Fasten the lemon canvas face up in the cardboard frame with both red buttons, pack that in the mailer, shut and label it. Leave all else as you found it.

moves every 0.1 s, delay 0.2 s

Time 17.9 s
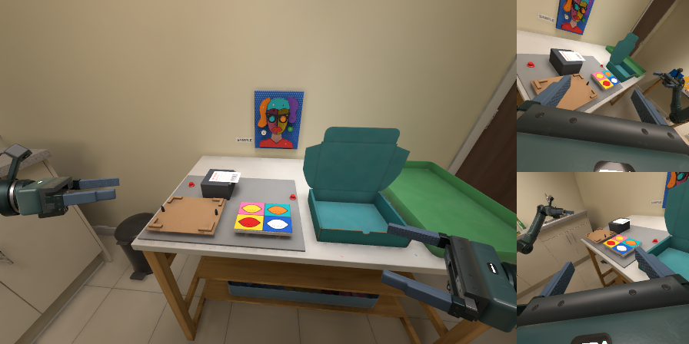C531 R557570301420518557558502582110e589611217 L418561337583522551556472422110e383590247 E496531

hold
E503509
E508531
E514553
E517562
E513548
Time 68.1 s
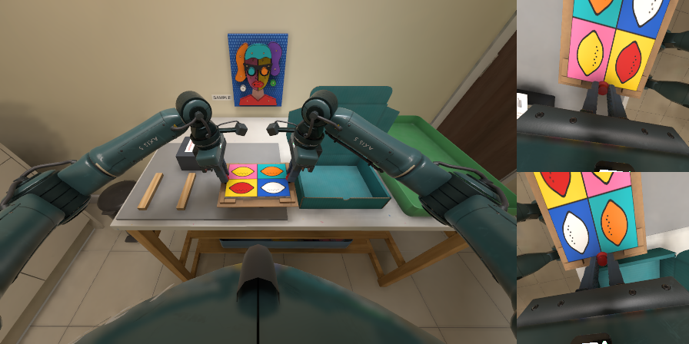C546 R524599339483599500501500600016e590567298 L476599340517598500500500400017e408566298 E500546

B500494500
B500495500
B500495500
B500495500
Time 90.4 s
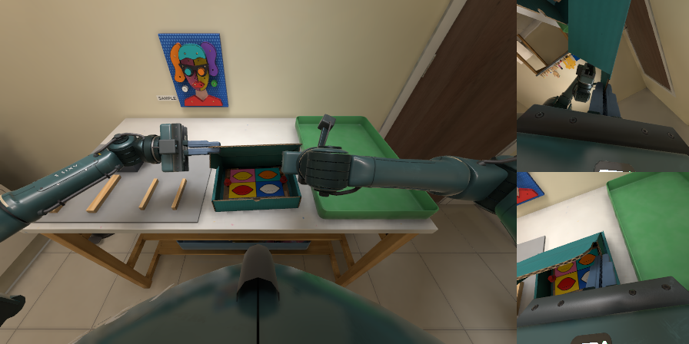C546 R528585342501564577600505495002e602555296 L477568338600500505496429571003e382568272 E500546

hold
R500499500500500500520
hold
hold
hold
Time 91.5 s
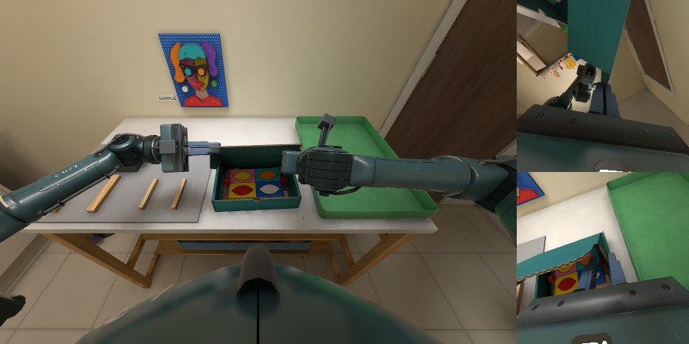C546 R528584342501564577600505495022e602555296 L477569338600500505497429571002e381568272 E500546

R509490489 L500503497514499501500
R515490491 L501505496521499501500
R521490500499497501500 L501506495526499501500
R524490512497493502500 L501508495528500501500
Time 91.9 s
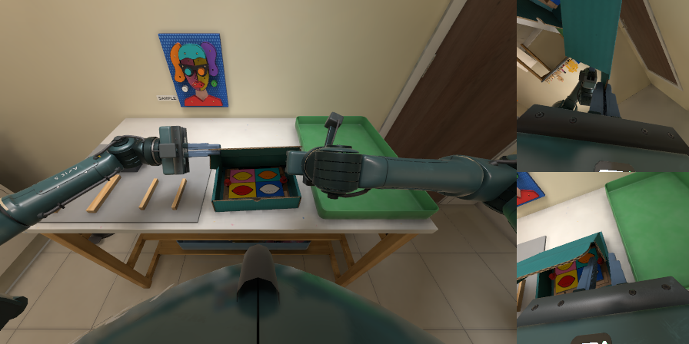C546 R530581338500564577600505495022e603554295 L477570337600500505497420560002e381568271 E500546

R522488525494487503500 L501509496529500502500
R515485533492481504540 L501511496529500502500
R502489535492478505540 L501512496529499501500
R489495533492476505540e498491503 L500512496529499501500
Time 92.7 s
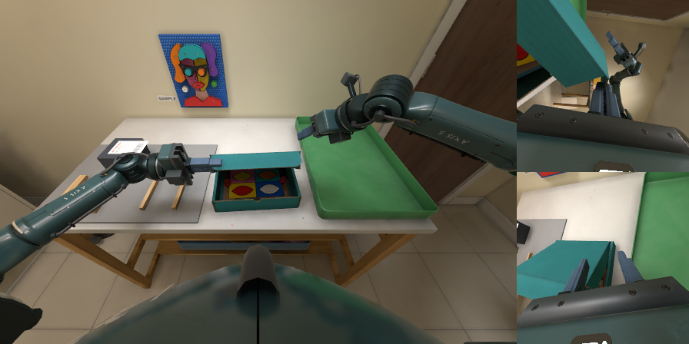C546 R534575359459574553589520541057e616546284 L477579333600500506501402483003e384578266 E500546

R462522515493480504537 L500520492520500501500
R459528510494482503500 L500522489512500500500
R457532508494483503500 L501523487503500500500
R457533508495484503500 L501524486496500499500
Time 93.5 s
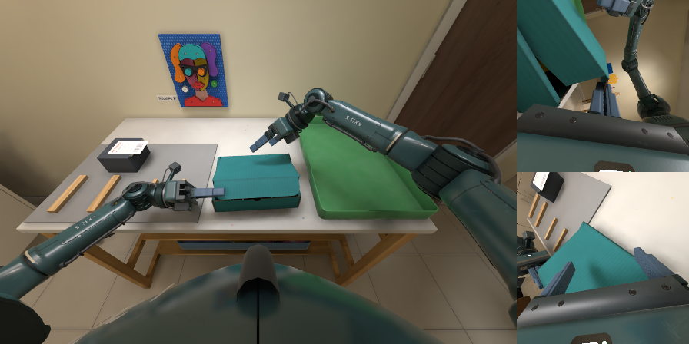C546 R500595371431572507551541575108e584557305 L478597324600500506503410457002e386586257 E500546

R489522497498495501500
R497516493 L500500499499500500500
R501509495 L501498499
R501504497 L501497497
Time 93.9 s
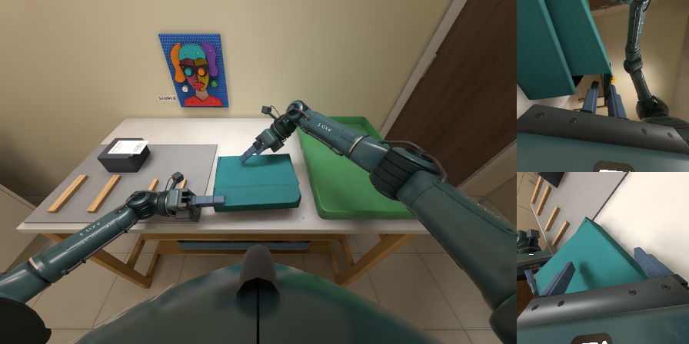C546 R492606370429570495540546579108e567561308 L478602322600500506502407463022e387588255 E500546

L500500492
L500503486
L502507479501501501500
L503507476503502503468
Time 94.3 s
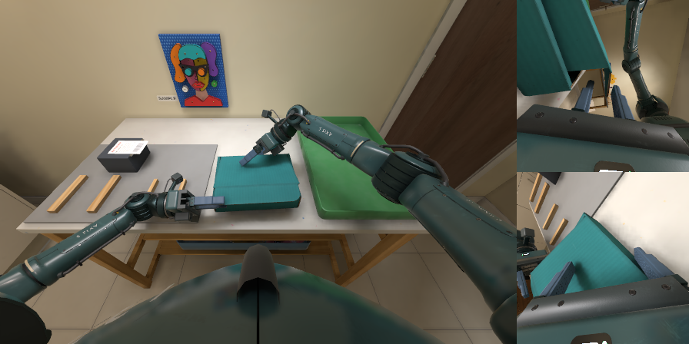C546 R492608369429570496541546579108e569562307 L478601319600500506502407463032e386587254 E500546

L506503478508505509500
L508498482514509515500
L510494485518511518500
L510493486520512520500
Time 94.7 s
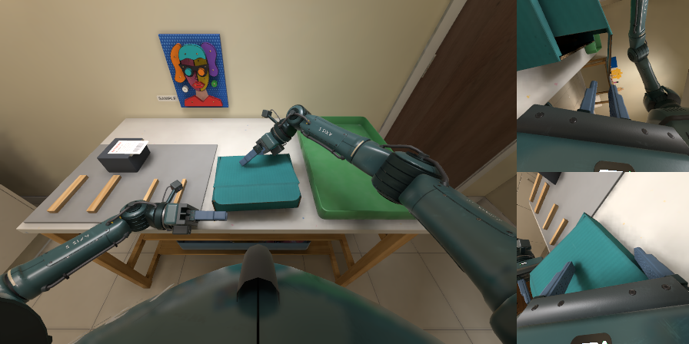C546 R492608369429570496541546579108e569562307 L480603310600509501508411455018e383585249 E500546

L509493487521513522500
L509493488521513522500
L513495493520512521500
L518498498520512521500
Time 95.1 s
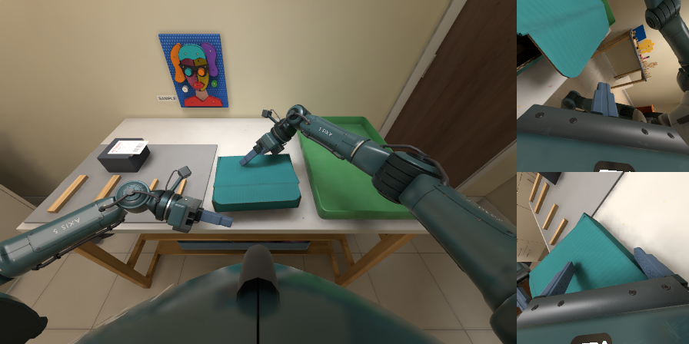C546 R492608369429570496541546579108e569562307 L484600304591540490521433428000e379576257 E500546

L525502506521513522500
L530506514521513522500
L533508518521512521500
L532507517520512520500
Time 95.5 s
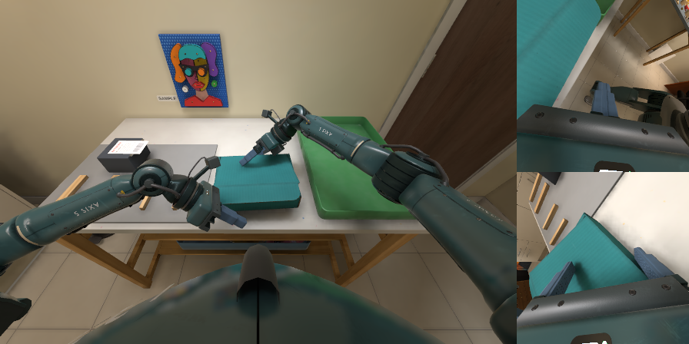C546 R492608369429570496541546579108e569562307 L493600304572569491521466409000e385574273 E500546

L526505514517510517500
L518503511512507513500
L509502506506503507500
L503500502502501502500
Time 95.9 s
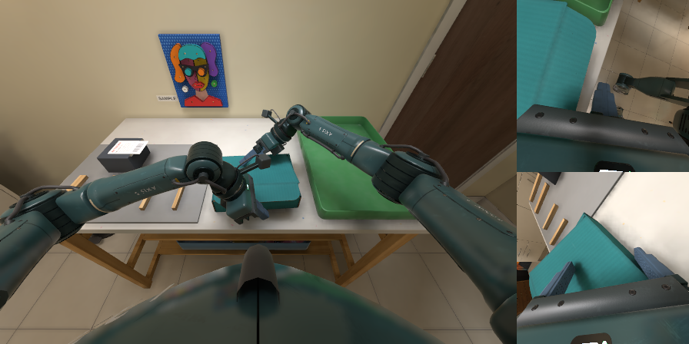C546 R492608369429570496541546579108e568562307 L505603311550587502511496401000e405573293 E500546

L500500499
hold
hold
L500500500
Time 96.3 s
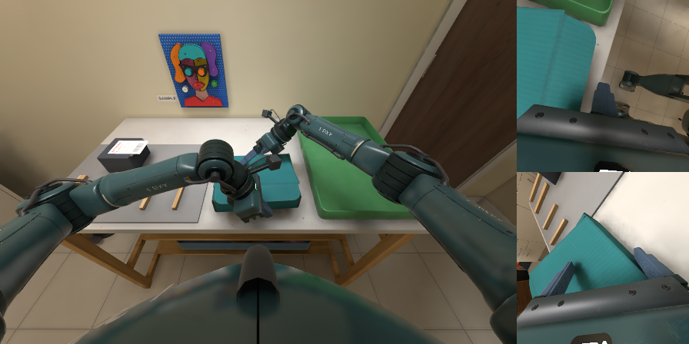C546 R492608369429570496541546579108e569562307 L507603312547588504509500400000e410571296 E500546

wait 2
L499499503500500501500
R500499499 L497499507500500502500
R500498498 L497500511500500503500
R500497499501499500500 L497502514500500504500
R500495500 L498504515499500504500
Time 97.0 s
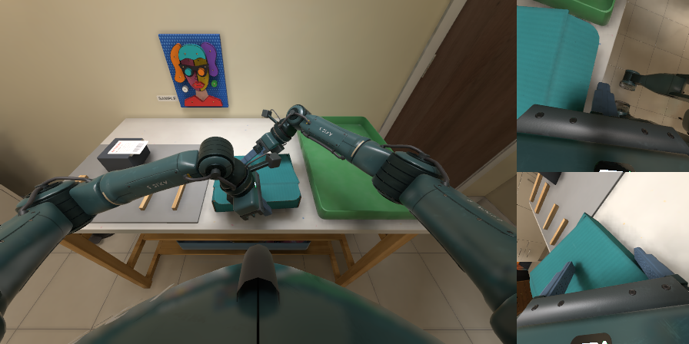C546 R492607369429570496541546579108e569562307 L506603314545589504509500400000e410571297 E500546

R500493500500500500500 L498506515499499504500
R499493499499501500500 L498507517
R499493498 L498506518501497500500
R499495498 L498505519501495498500
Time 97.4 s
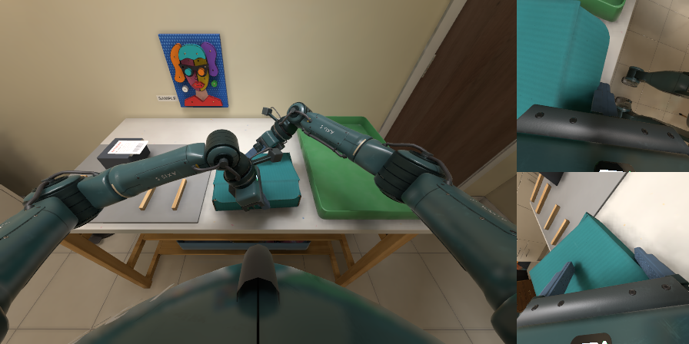C546 R492605369429570496541545580109e570562307 L505605320540592503509499400000e412569299 E500546

R500496498 L498503521502493497500
L498501522502491494500
R499500497 L498500520502489492500
R499503498 L498500515502490492500
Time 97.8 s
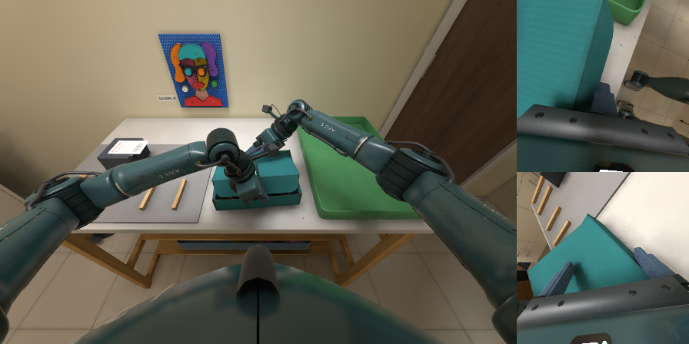C546 R492604369429570497541545579109e570561308 L505607327542590506516500401000e412570299 E500546

R499506497 L498500511502492494500
R499508497 L498501507502494496500
R499509497 L499500503501496497500
hold
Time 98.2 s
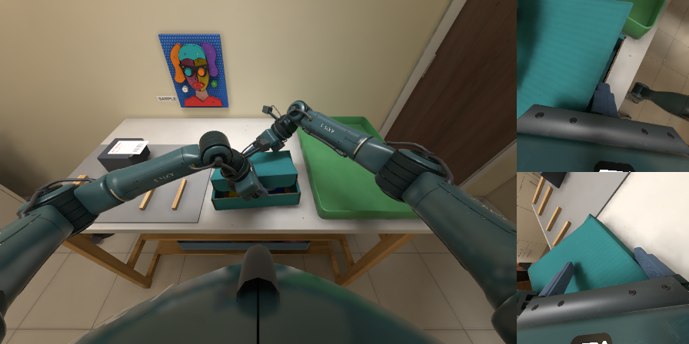C546 R492604369428570497541545579109e570561308 L505607331549586514527500404000e410572296 E500546

hold
hold
hold
hold
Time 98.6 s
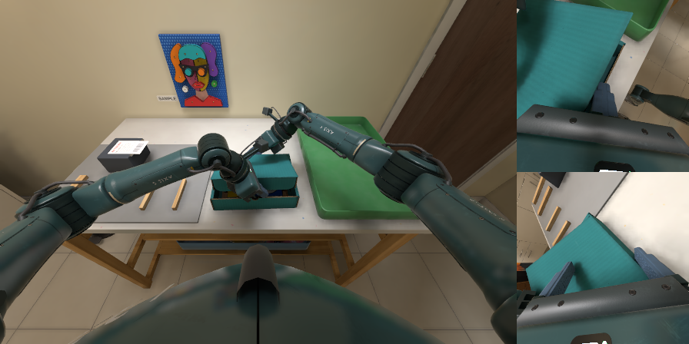C546 R492605369428570496541546579108e569562307 L505607331550585515529499404000e409573295 E500546

R501506498501498499500 L499499502501498498500
R501508497 L499499501501496497500
R501510496503497498500 L499499500502493495500
R501513496504496498500 L499499500503489493500
R501514496504495498500 L499498501504486492500
R502514496504495498500 L499497503505486491500
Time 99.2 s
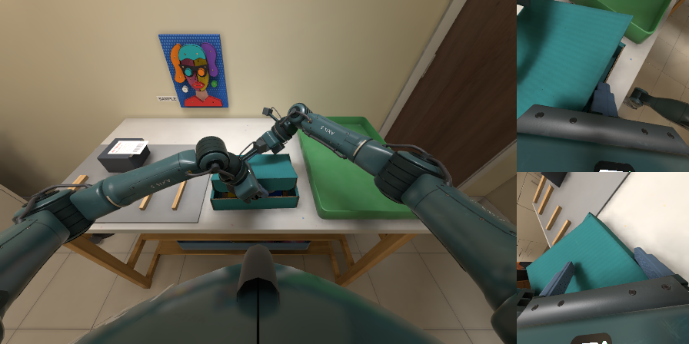C546 R492606369428569497539545581108e570562307 L505607330552583518534499406000e407574294 E500546

R502514496504495498500 L499496504505487493500
R503515496504495497500 L499496505504490495500
R503516496504496497500 L499496504503493497500
R503517496504496497500 L499495502502495497500
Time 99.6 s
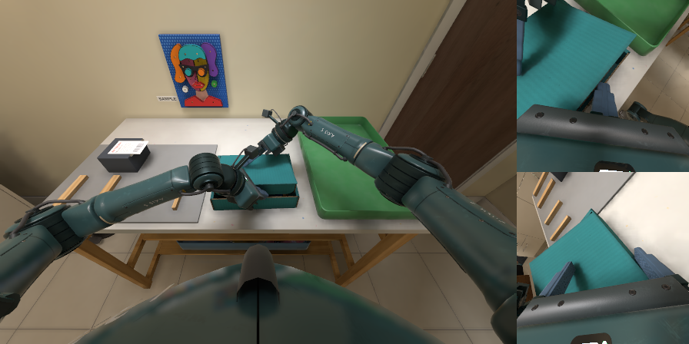C546 R492607369427568496534541585108e570563307 L505607330556577532550499414000e405579288 E500546

R503517496 L500495500
R502517497503497496500 L500494497502497498500
L500494494503498498500
L500494491e496499497
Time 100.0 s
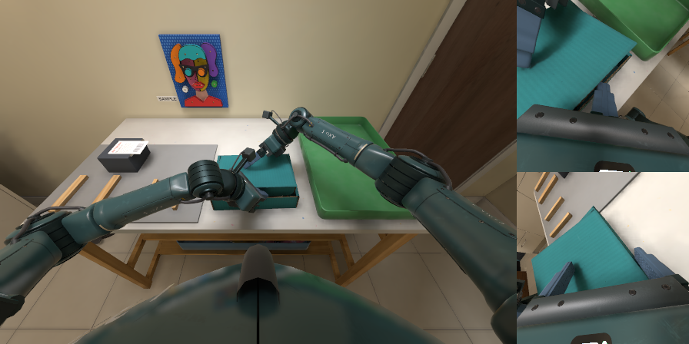C546 R493608368427568496531539587109e571564307 L505607329555575536556499417000e404581287 E500546

R501511498502499497500 L500495487
L501496483
L501497485
L501498489
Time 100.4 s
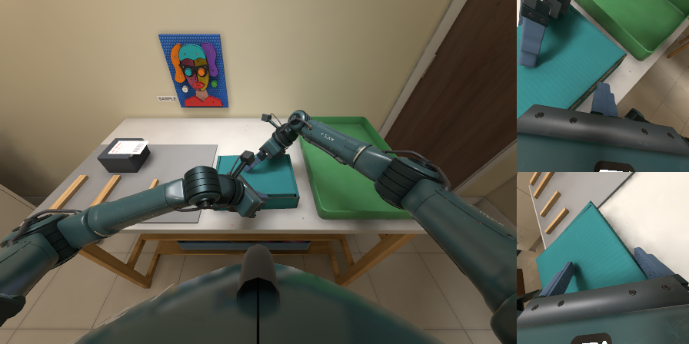C546 R493611367428569496530536588108e571565306 L505605325556573539557500418000e403581285 E500546

hold
hold
L500500500
hold
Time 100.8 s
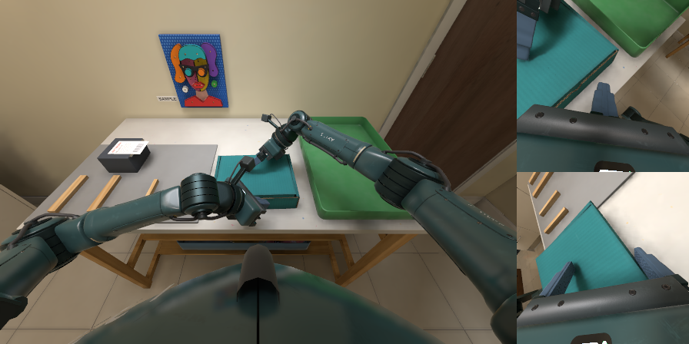C546 R493611367428570496530536588108e571565306 L505604320556573539558500418000e403582284 E500546

hold
R501507498501499499500 L500498498
R502508498502498499500 L500495497
R502509497503497499500 L497490496
R502508498503496499500 L492487495
R502504499 L482484497
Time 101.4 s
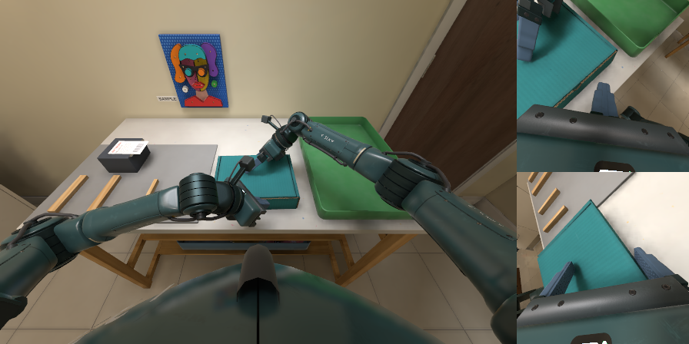C546 R493612367428570496529534589108e571565306 L505603319556573539557500418000e403582284 E500546

R502499501 L472482500
R503490503 L465480502
R504480505 L463480503
R507472504 L463480503
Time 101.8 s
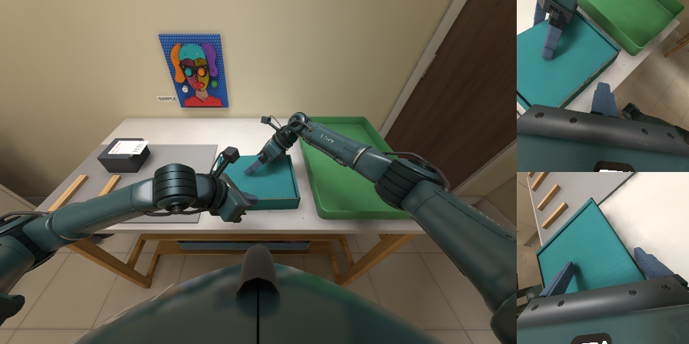C546 R494612367429570495526533591108e571565306 L496595318556573539558500418000e397578283 E500546

R510469504 L465482503
R510473503 L474486502
R508481502 L483491501
R504490501 L492496501
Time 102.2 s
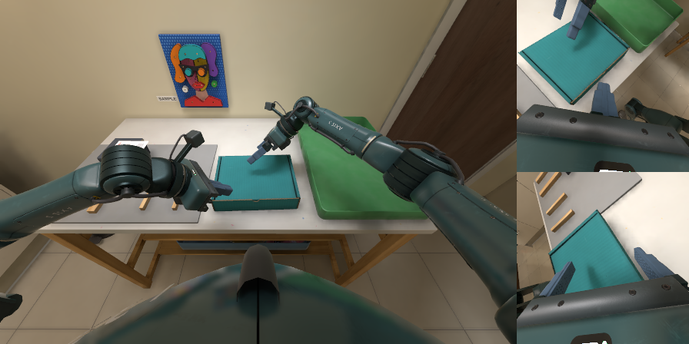C546 R497600369429570496526532591108e573560307 L481587320556573539558500418000e383567274 E500546

hold
hold
hold
R495500498498503501460 L498499508500502500540
R489500497494506503460 L496498517500506500540
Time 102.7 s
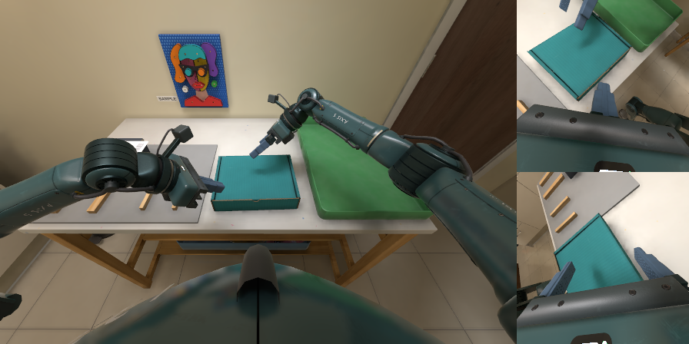C546 R498596369429570495526532591108e575558307 L478585320556573539557500418000e379564271 E500546

R481500495489510505460 L493496530500511499540
R473499493486514507460 L491495540501515499540
R468499491483517508460 L489494546501517498540
R467498491482518508460 L489494544501517498540
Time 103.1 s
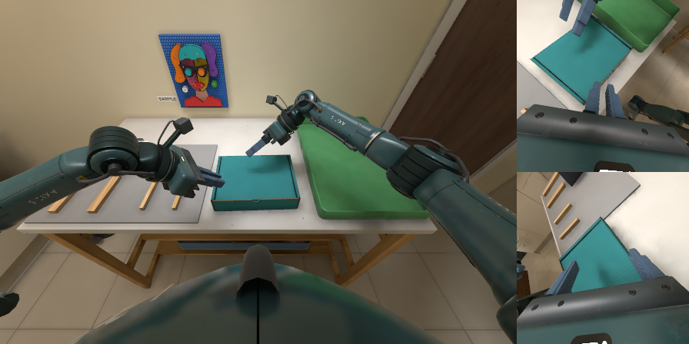C546 R494596368426567495532541585087e574559307 L476585327559573534550499414016e380563273 E500546

R467498491482518508464 L491495534501513499536
R466498491482517509500 L494497523501509500500
R467498491482517509500 L497499512
R467498492482518508500
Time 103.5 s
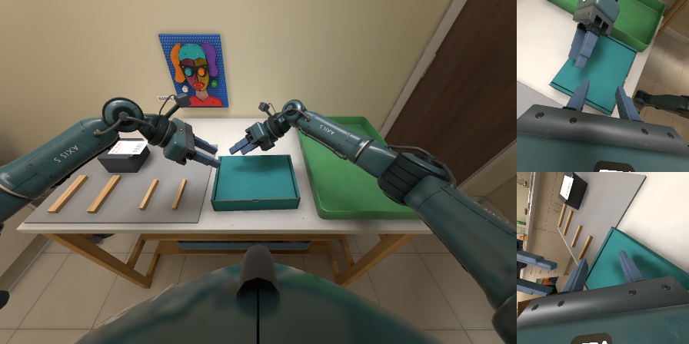C546 R480595364418558499545565561051e571563306 L472582344568571520529499404052e385563280 E500546

R467497492482518508500
R468498492482518509500
R470498493482517509500 L500500500500500500500
R472498494484515508500 L500500500
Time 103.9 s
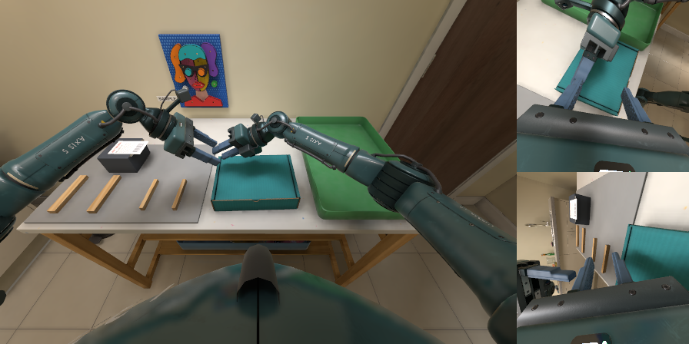C546 R466594361413548506548583528033e567567306 L471582348568571518526500403070e387563283 E500546

R475497493488511506500
R480496494492508504500
R487495496496504502500
R491494497
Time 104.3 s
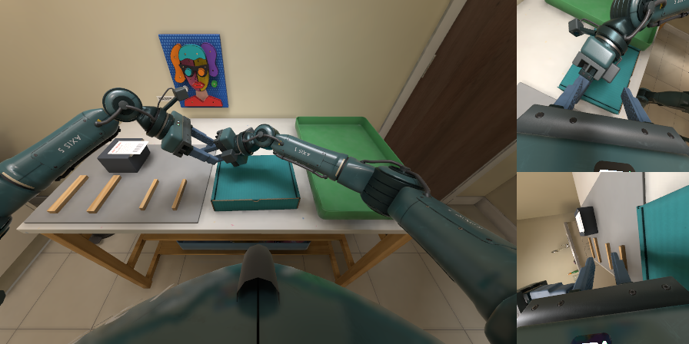C546 R457595359410541515541591497030e565570305 L469581348568571519527501404071e386563282 E500546

hold
hold
B501500501
B507504505
B519511513
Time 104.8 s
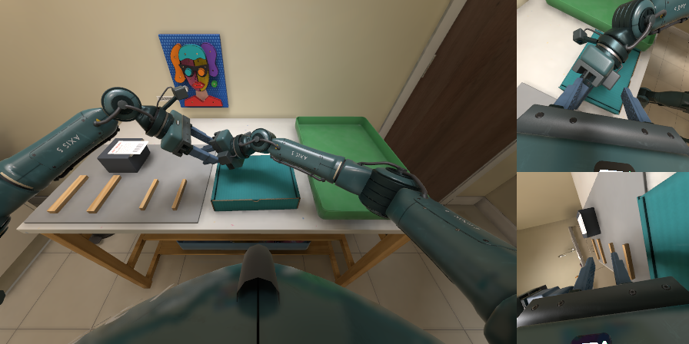C546 R455595359410539517538592492030e564570305 L469580348567571520527501404071e386562282 E500546

B532520522
B542526529
B548530534
B549531535
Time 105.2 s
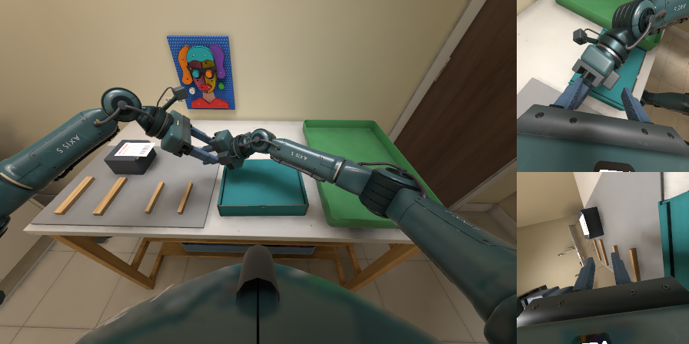C546 R454594359409539517538592492030e564570305 L469580348567571521527502404071e386562282 E500546

B546530533
B540525529
B530518522
B517510512
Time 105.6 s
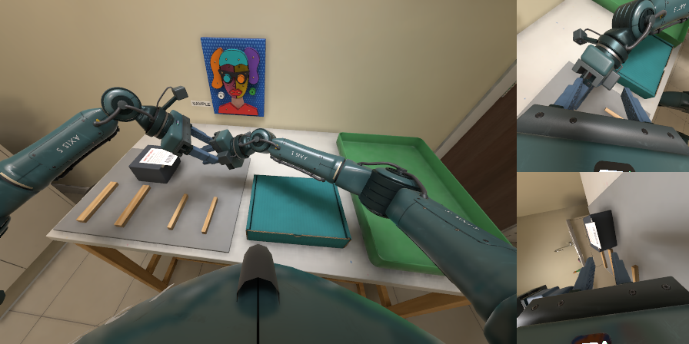C546 R454595359410539517538592492030e564570305 L469580348568571520527501404071e386562282 E500546

hold
hold
hold
hold
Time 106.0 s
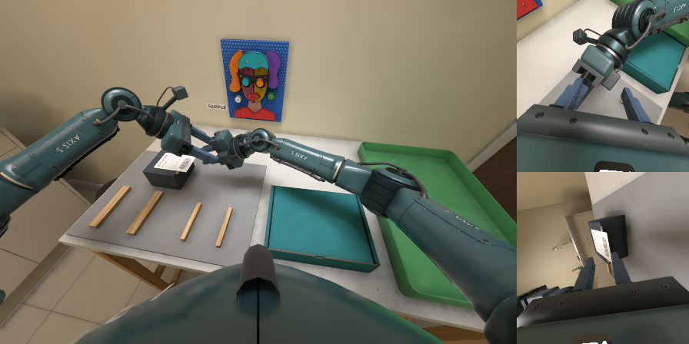C546 R455595359410539517538592492030e564570304 L469580348568571520527501404071e386562282 E500546

hold
hold
L503503495
L499500493
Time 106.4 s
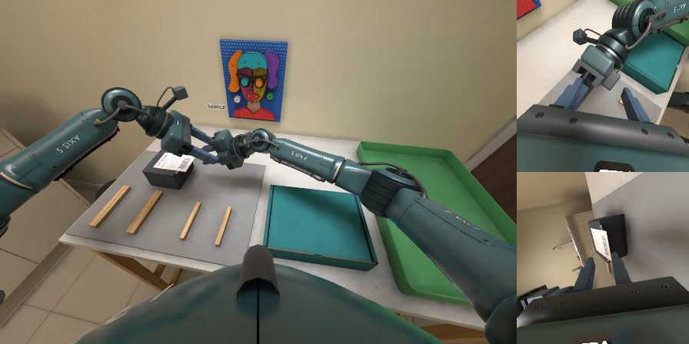C546 R454595359409539517538592492030e564570305 L469580348568571520527501404071e386562282 E500546

L492497488
L486495483498502499460
L479500479498500500460
L475507476499499500460
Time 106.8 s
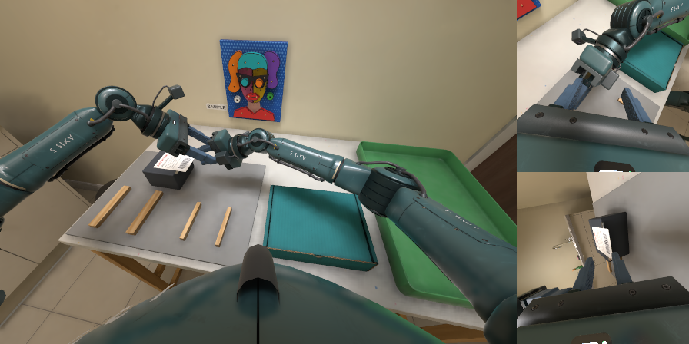C546 R453594358409539517538592492033e563570305 L468579346568571519526501404071e384562280 E500546

L473517472499498499460
L472524470499498499460
L473525470499498500460
L476523472499498500465
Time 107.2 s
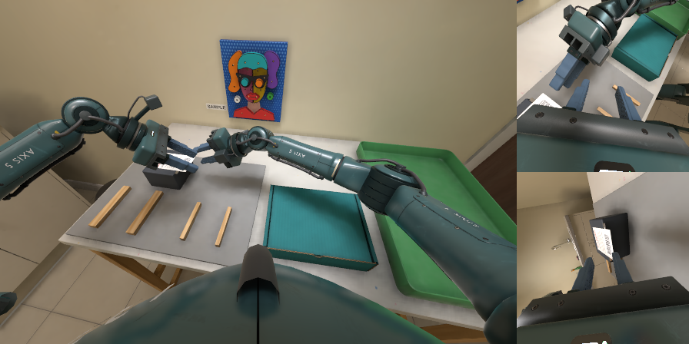C546 R453593358410540517539592493033e563569306 L458582336568571519528499404044e375559267 E500546

L482518479499498500500
L488512486
L494506494
L498502498500500500500
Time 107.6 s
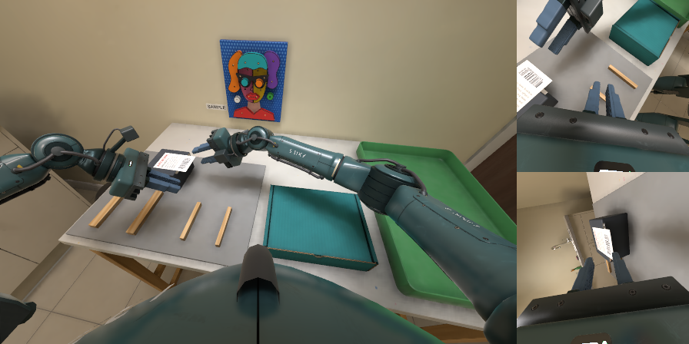C546 R453593358410540517539592493033e563569306 L447592324568571521531498405008e368552251 E500546

hold
hold
hold
R497504501
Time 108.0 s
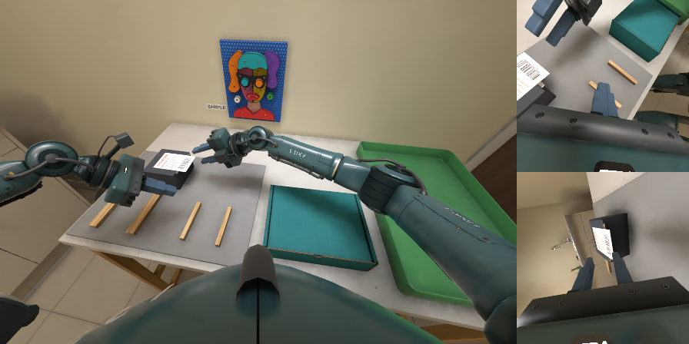C546 R453593358410540517539592493033e563569306 L446593323568571521531498405000e367550249 E500546

R494508501
R490512501500500499500
R488513502
R488512503
R488509503
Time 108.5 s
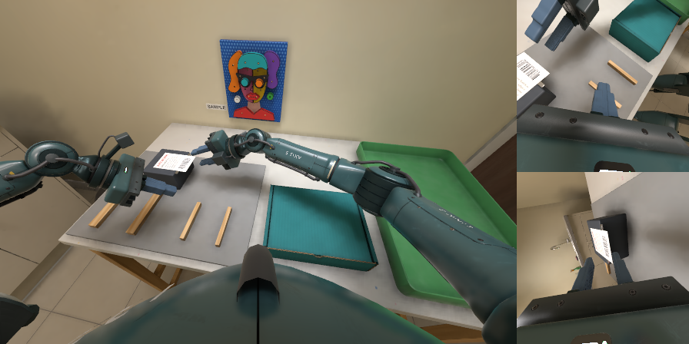C546 R451596359410540517540591493033e560570305 L446593323568571521531498405000e367550249 E500546

R487508502
R487507502
R488506503
R489505503500501500466
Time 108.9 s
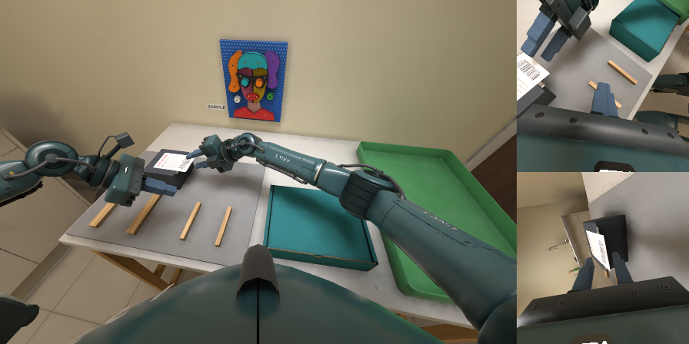C546 R445601360410541517540591493033e553571304 L446593323567571521531498405000e367550249 E500546

R492503501
R496501501
R499499500
R500497500
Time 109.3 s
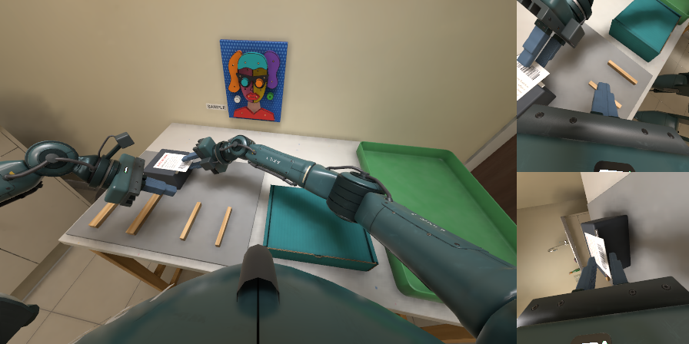C546 R441603361410541517540591492019e547572304 L446593323568571521531498405000e367550249 E500546

R500498500
R502502500
hold
R502501500
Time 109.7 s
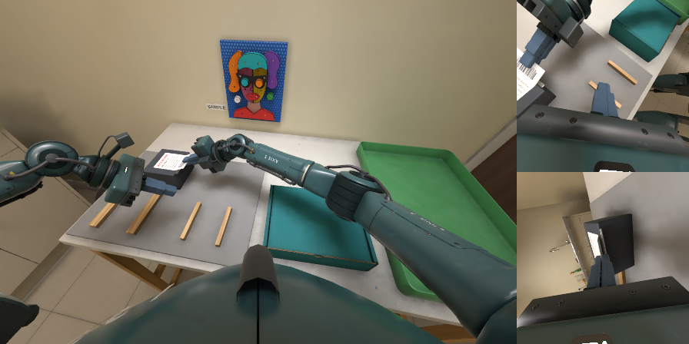C546 R440601361410540518539592491000e546571304 L446593323568571521531498405000e367550249 E500546

R503499500 L500500500
R505497499
R509492498
R510487498
